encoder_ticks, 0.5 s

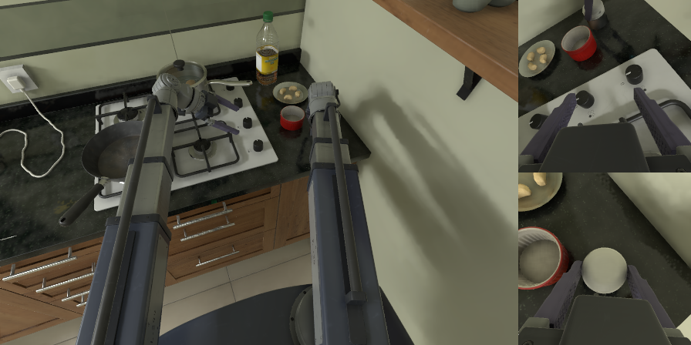R joints 23 55 76 -11 -61 22, 629 -463 50, 38 -35 -86, -67 -74 0, 61. L joints -14 115 155 48 -82 -103, 688 -172 97, -5 -75 -66, -92 29 -25, 80. Torso joints 681. Camera 31 -26 707, 56 -20 -80, -33 -94 0
2313,55,76,1921,1358,2299,61,1888,115,155,2596,1111,877,80,681

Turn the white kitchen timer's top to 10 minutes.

2315,56,77,1928,1349,2294,51,1889,115,155,2595,1112,878,80,681
